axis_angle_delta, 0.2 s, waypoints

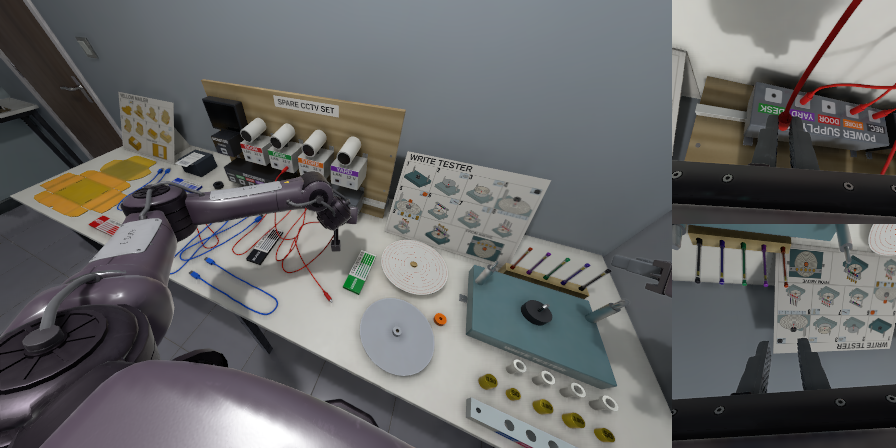R 553 -361 315, 76 20 -61, -26 97 0, 26. L 626 236 140, 68 19 -70, -27 96 0, 11. Base. Head 24 46. Camera 128 32 659, 63 28 -72, 41 -91 0

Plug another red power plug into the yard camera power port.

right position: 0.0 0.0 0.0
left position: 2.6 0.2 4.2; rotation: 0.00 0.01 -1.00 9.0; gripper: 0.0
base: 0.0 0.0 0.0
